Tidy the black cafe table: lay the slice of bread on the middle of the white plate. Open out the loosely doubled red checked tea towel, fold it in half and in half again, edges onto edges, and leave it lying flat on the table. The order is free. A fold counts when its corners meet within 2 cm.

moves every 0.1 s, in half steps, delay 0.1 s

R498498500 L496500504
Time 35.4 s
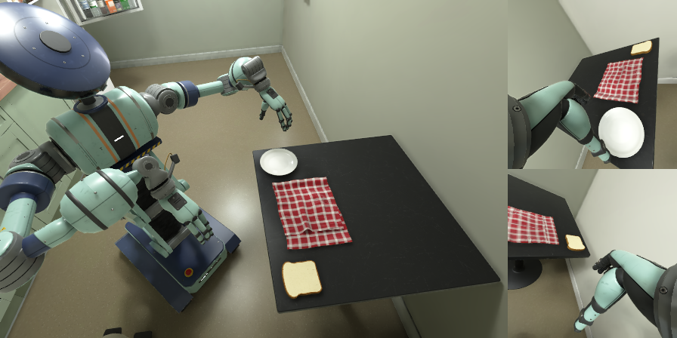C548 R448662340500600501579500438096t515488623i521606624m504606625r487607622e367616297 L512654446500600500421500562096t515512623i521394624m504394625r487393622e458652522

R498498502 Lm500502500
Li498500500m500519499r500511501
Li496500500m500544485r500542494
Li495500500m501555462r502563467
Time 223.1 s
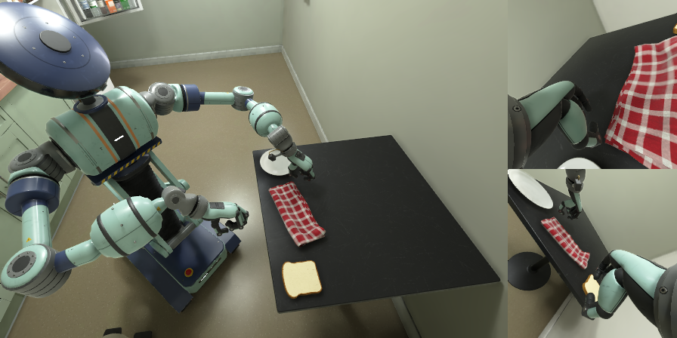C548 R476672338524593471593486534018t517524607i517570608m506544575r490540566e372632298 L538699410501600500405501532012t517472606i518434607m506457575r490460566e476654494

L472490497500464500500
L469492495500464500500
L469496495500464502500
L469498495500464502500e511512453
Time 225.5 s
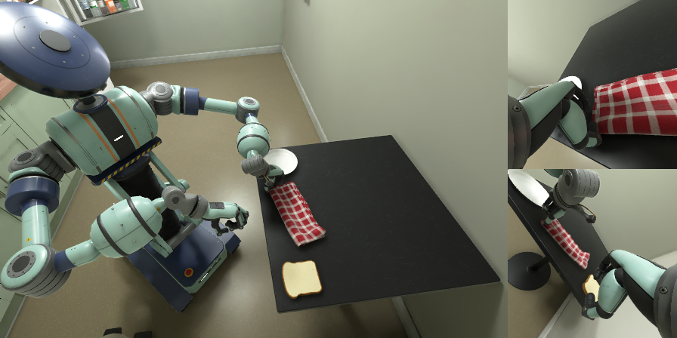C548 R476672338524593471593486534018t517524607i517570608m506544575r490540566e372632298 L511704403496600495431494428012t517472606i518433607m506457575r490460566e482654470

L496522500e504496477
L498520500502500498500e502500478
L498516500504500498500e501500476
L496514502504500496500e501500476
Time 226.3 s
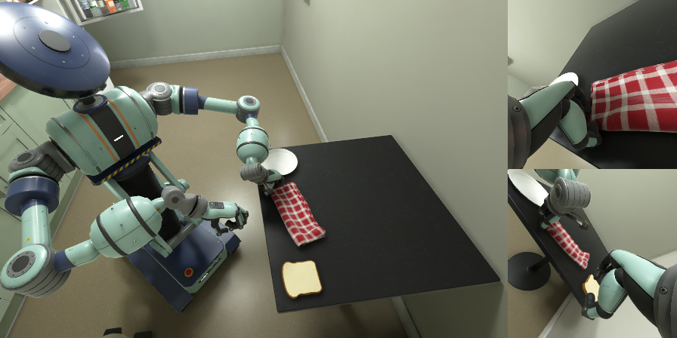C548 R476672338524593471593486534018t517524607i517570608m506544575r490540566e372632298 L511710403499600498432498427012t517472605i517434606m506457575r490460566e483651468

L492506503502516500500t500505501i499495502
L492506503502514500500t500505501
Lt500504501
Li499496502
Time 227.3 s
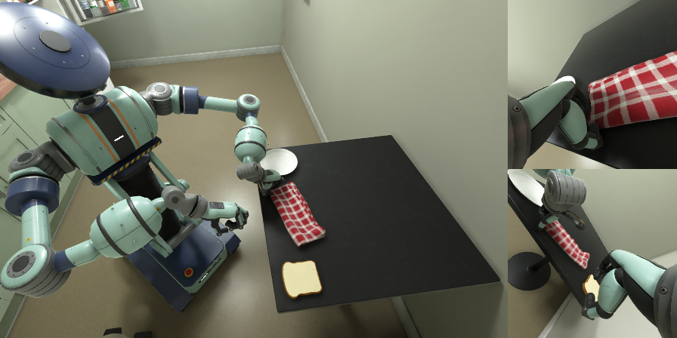C548 R476672338524593471593486534018t517524607i517570608m506544575r490540566e372632298 L510710403500600500424500436015t517475605i517433606m506457572r490460564e483650469

L492512503500510500500m500500502
Lt499505502i499494503
L494512505502504502500t499504502
Lt499505502i498494503
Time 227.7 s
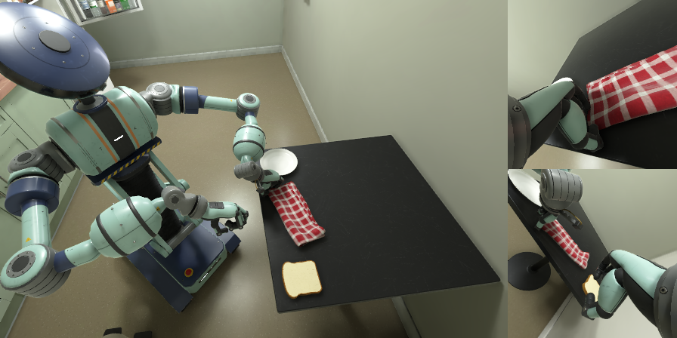C548 R476672338524593471593486534018t517524607i517570608m506544575r490540566e372632298 L509710403501600499420501441019t517477605i517430606m506457574r490460566e483650471

hold
Lt499505502i498494504
Lt499507502i498492504
L494516505t499507502i498491504
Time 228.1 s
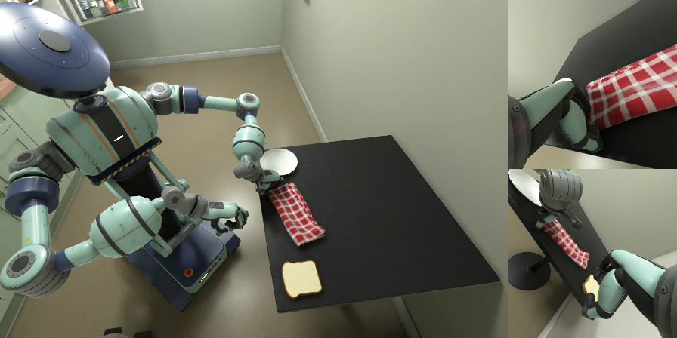C548 R476672338524593471593486534018t517524607i517570608m506544575r490540566e372632298 L509710403501600500419501442021t517478606i517429606m506457574r490460566e483650471

L494518505500502504500
L492520505500506504500t499506501i498491503
L492520505500506504500t499506501
Lt499506501i498491504
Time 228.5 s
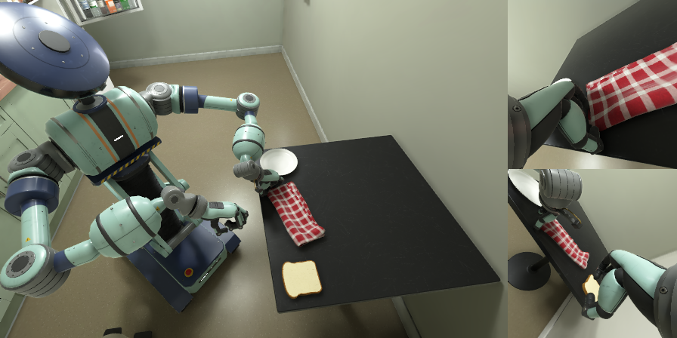C548 R476672338524593471593486534018t517524607i517570608m506544575r490540566e372632298 L509710403501600499418500443024t516480607i517426607m506457574r490460566e483650471

hold
hold
L493522507502504504500t499507500i498490504
L491524507503508506500
Lt499507500
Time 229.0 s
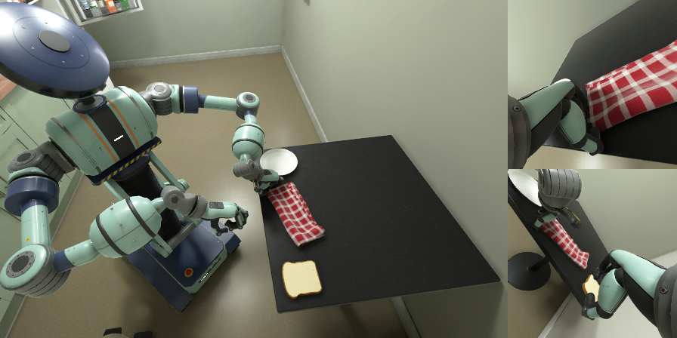C548 R476672338524593471593486534018t517524607i517570608m506544575r490540566e372632298 L508710403500600500416500445026t516482607i516425607m506457574r490460566e483650472

Li498490504
L495518507t500502500i500499502
L495508507t500498499i500504500m500500497r500499498
L495496507t500495499i500505500r500500497
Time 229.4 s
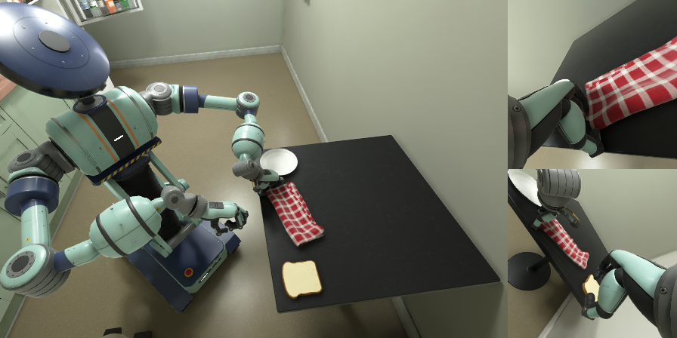C548 R476672338524593471593486534018t517524607i517570608m506544575r490540566e372632298 L508710403499600500415500447029t516485607i517424607m506457574r490460566e483650472

L496484504500504502500i500504500m500500497r500500497
L502478504500514500500t500495499i500504500m500500497r500500497
L506480503502526496500i500504499m500500497r500500497
L510486503501532494500t501497499m500500497r500500497
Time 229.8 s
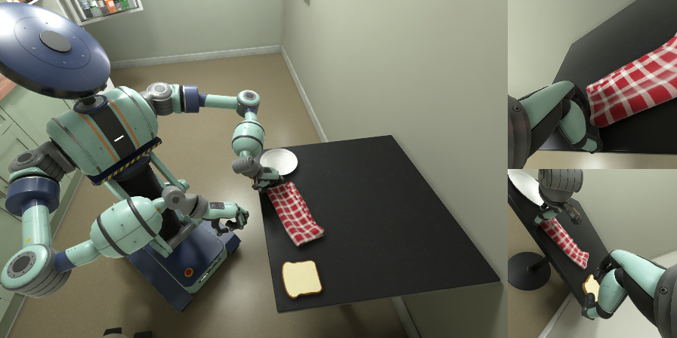C548 R476672338524593471593486534018t517524607i517570608m506544575r490540566e372632298 L508707404499600501412500453020t516478606i517430607m506456570r490460562e483648474

L510490503501534494500t501498500i500503500m500500497r500500497
L510494503501534492500t501497500i501503500m500500497r500499497e500488516
L510496503501534492500t500497500i500503500m500500497r500499497
L511496505499534492500t500496500i500503500m500500497
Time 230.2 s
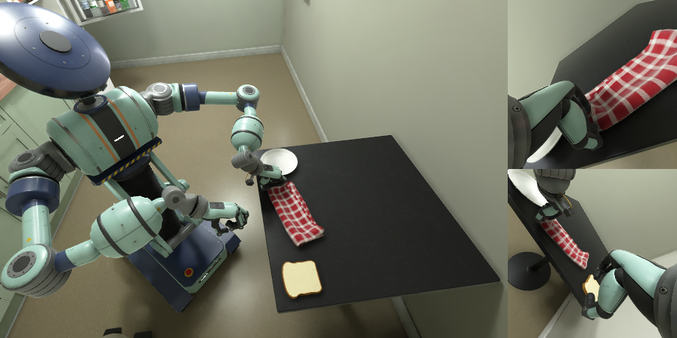C548 R476672338524593471593486534018t517524607i517570608m506544575r490540566e372632298 L511706404505600502403505477015t517475606i518434606m506456566r490459558e482646480

L509500505499534494500t500497499i500503500r500499498
L509504505499534494500t500497499i500503500m500499498
L510506503499534492500t501497500i501503500r500498499
L511506505497532492500t501497500i501503500m500499499
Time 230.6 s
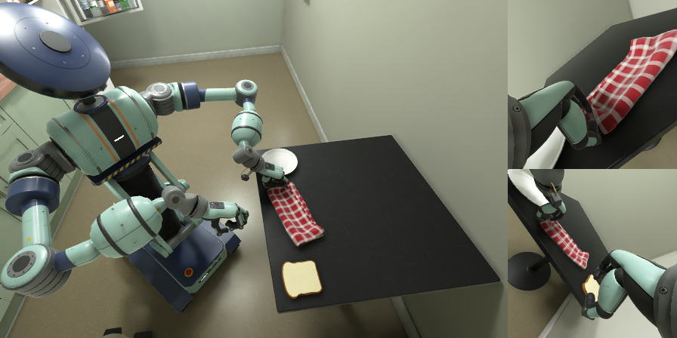C548 R476672338524593471593486534018t517524607i517570608m506544575r490540566e372632298 L514706405510600501401510502009t517471605i518437606m506456563r490458556e481644487

L509508505497530492500t500501501i499498501m500501511r500502510
L504504504498520496500
Lt500502501i499497501
L498498502500500500500
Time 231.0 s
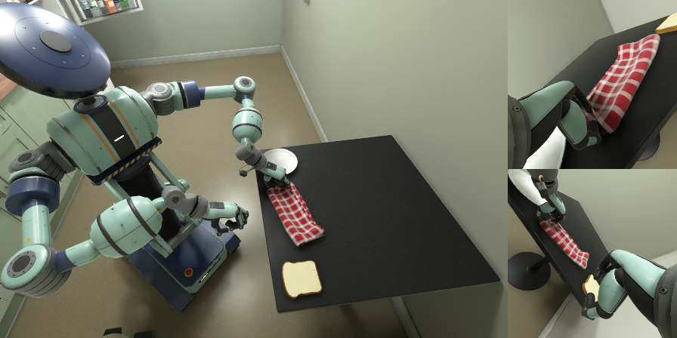C548 R476672338524593471593486534018t517524607i517570608m506544575r490540566e372632298 L516707405514599497403514520009t517471606i518436607m506457573r490460564e478644494

Lr500500501
hold
L498496504
L497494514
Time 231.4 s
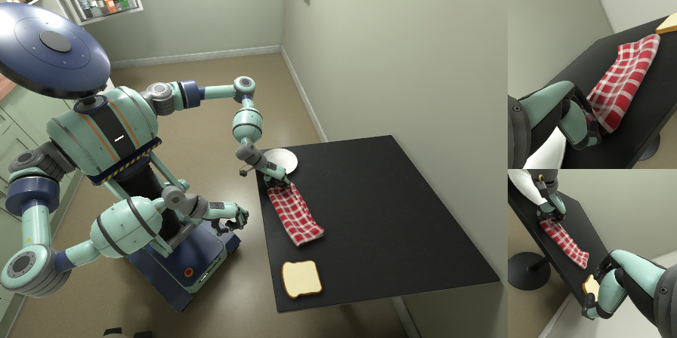C548 R476672338524593471593486534018t517524607i517570608m506544575r490540566e372632298 L516707406514599498403514520010t518471606i518436607m506457574r490460566e478644494

L494492523
L493490529
L495486529
L496478521
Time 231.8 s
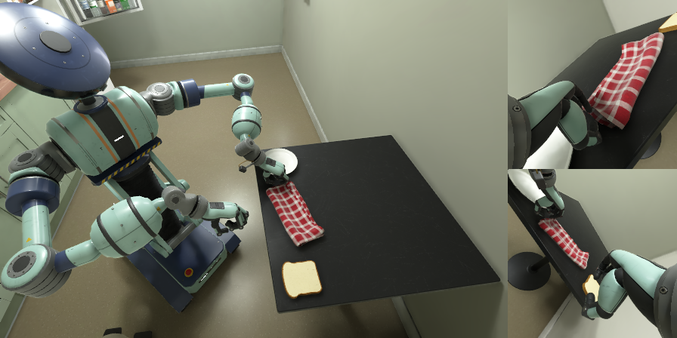C548 R476672338524593471593486534018t517524607i517570608m506544575r490540566e372632298 L515706410514599497403514520010t518471606i518435607m506457574r490460566e477643498

L499474508
L501476492
L502486480500498498500
L501502472500490496500
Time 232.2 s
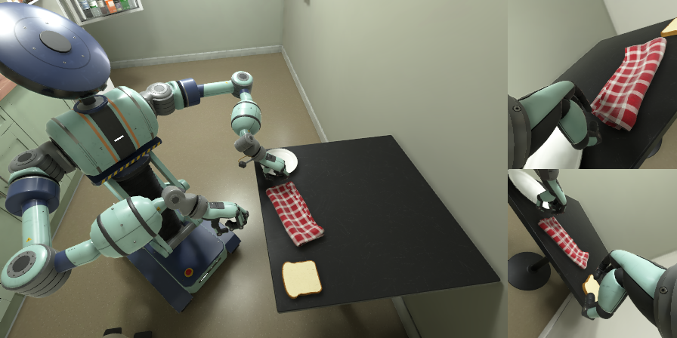C548 R476672338524593471593486534018t517524607i517570608m506544575r490540566e372632298 L516701410514599497403514519010t518471606i518435607m506457574r490460566e476641500

L499512472500484496500
L498510484
L500502496
hold
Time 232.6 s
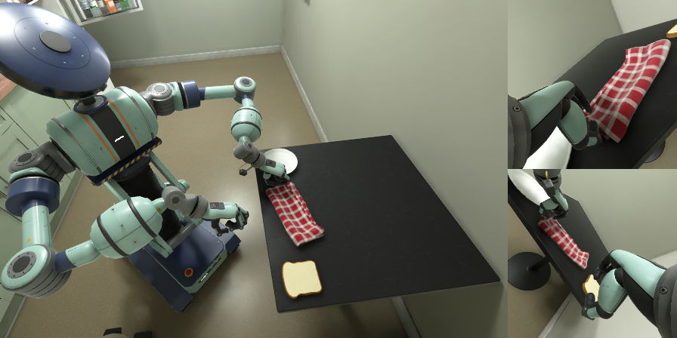C548 R476672338524593471593486534018t517524607i517570608m506544575r490540566e372632298 L516703406516599499402516512010t518471606i518435607m506457574r490460566e479643493

L496498502498500500500
hold
hold
L498508502502506504500
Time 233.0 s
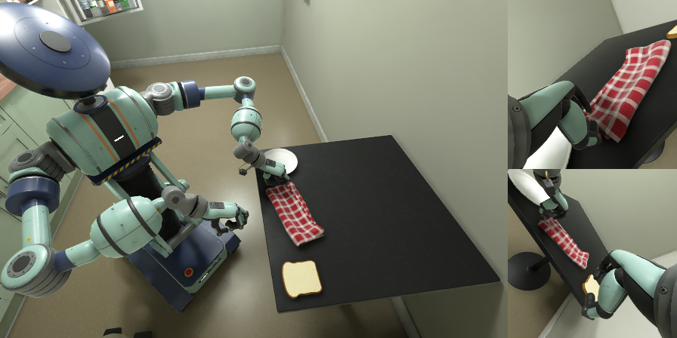C548 R476672338524593471593486534018t517524607i517570608m506544575r490540566e372632298 L516703406516599498402516512010t518471606i518435607m506457574r490460566e479643493

L498518502503512506500
L498524502501508506500
L498524502500502504500
L498520500500500504500
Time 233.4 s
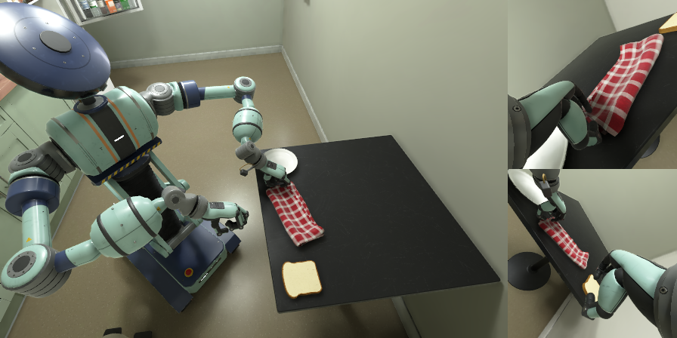C548 R476672338524593471593486534018t517524607i517570608m506544575r490540566e372632298 L516707406512599498402512517010t518471606i518435607m506457574r490460566e478644494

L498516500500500504500
L498510502500500504500
L498506502500500504500t500502500i500498500
L500506502500498504500t500503501
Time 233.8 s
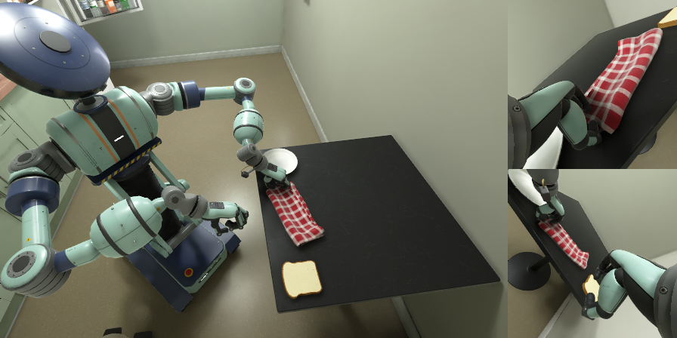C548 R476672338524593471593486534018t517524607i517570608m506544575r490540566e372632298 L516710406509600498402509517009t518470606i518435607m506457574r490460566e478645493

L502506502502494504500i499497501
L502506502502494502500t499505502i499496502
L502506504500494502500i499495502e509498473
L502508504500494504500t499506501i499493501e508500479
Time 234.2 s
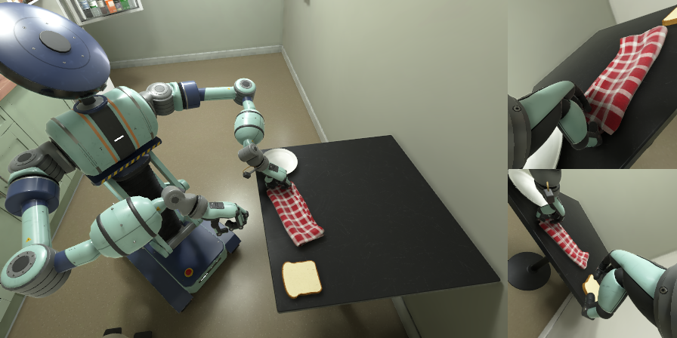C548 R476672338524593471593486534018t517524607i517570608m506544575r490540566e372632298 L516710406507600499401507514013t517473605i518434607m506457574r490460566e479645492

L504508504502494504500t500505502
L502508504502494504500t500507501i499492501
L502508504t500506502i499493502
L500508504500498502500i499494502
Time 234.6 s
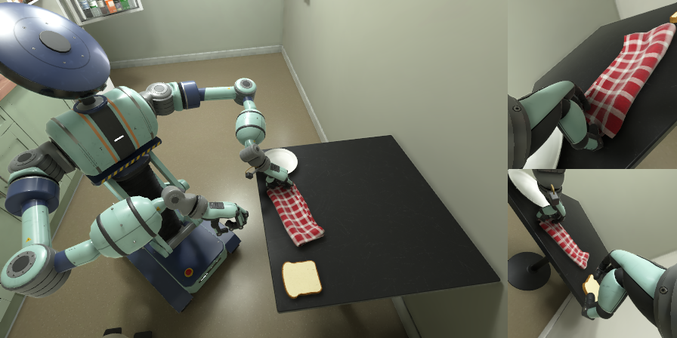C548 R476672338524593471593486534018t517524607i517570608m506544575r490540566e372632298 L517710406505600499401505510020t517477606i517429607m506457574r490460566e479644491

Li499497501
Lt500499500i500502500m500500499r500500499
Lt500496500i500504500m500500497r500500497
L498508504
L501512506502498504500t500498500i500501500m500500499r500500499
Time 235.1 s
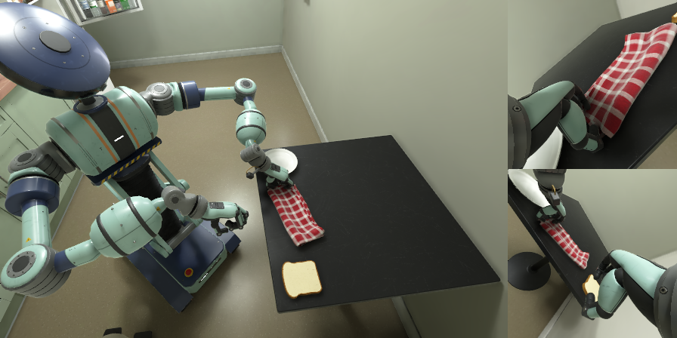C548 R476672338524593471593486534018t517524607i517570608m506544575r490540566e372632298 L518710406504600499401504510019t517477605i517430606m506457573r490460565e479644491

L501516506503496506500t500502501i500498501m500500502r500500502
L501516506503496506500t499505501i499494502m500500503
L503514508502496504500t500504502i499495503r500500502
L503514506502496502500t499507502i498491503
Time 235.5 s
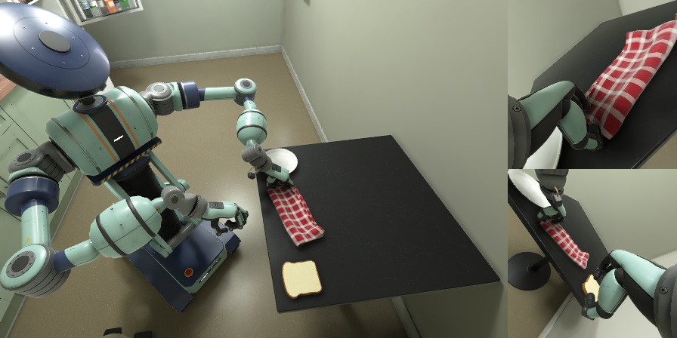C548 R476672338524593471593486534018t517524607i517570608m506544575r490540566e372632298 L518710406502600500400502508018t517477605i518431605m506457573r490460565e480644490

L503516506502496502500t499505502i498492504
L503516506502496502500t499508502i498488503
Lt499509502i498487503
L501518506502498502500t499509501i498487503
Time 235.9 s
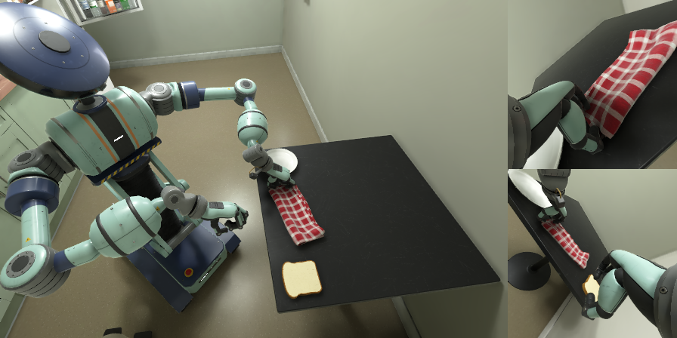C548 R476672338524593471593486534018t517524607i517570608m506544575r490540566e372632298 L519710406502600500400502505023t516480606i517428606m506457574r490460566e480644489

Lt499509501i498490503
hold
Lt500508500
Lt500508500
L495520507502500504500i499494503
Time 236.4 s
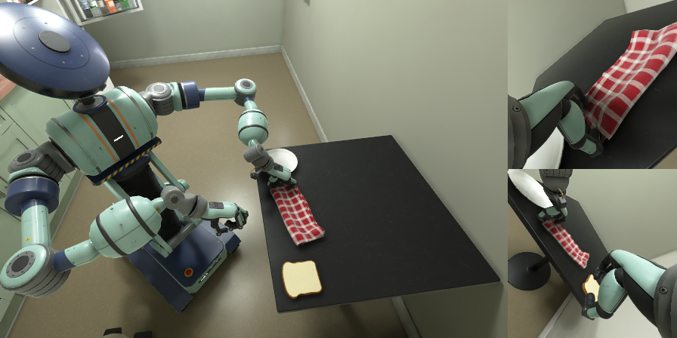C548 R476672338524593471593486534018t517524607i517570608m506544575r490540566e372632298 L520709406501600500400501504030t515483607i516421607m506457574r490460566e480644489

L495516507503500512500
L497510506504500520500
L499506506505500526500t501504499i499495503
L499504506503500528500t501497499i499496503
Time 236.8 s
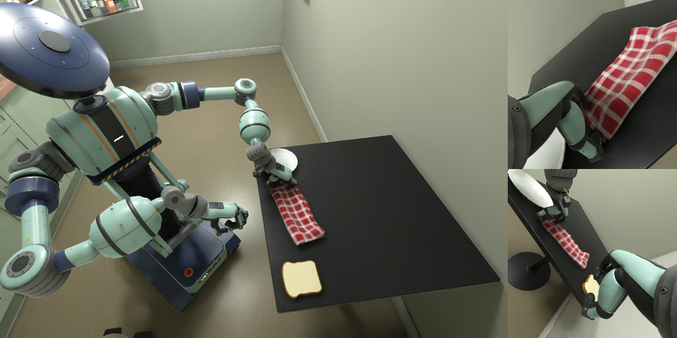C548 R476672338524593471593486534018t517524607i517570608m506544575r490540566e372632298 L519709406493600501400493505037t515490608i516420607m506457574r490460566e480644489

L499506506503500524500t501495499
L497504506502500518500t500495499i499497503
L497494508i499497503
L497482508502498504500i499498503
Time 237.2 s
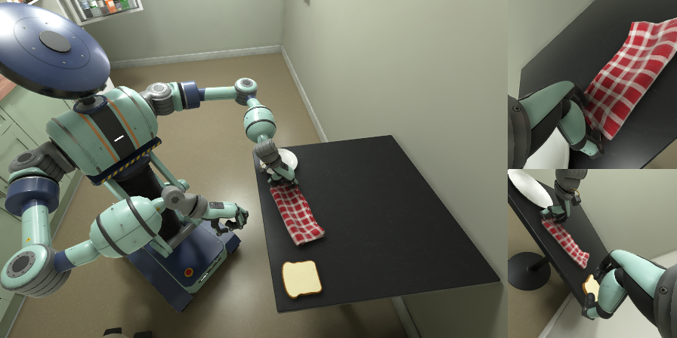C548 R476672338524593471593486534018t517524607i517570608m506544575r490540566e372632298 L519707406480598501402480505032t516485607i516419608m506457574r490460566e481642488

L497466508502498496500i499500502
L495456509499498490500t500499500i500503499
L492468505499488492500t501495499i501507497
L490484501501474494500t501492499i501510497
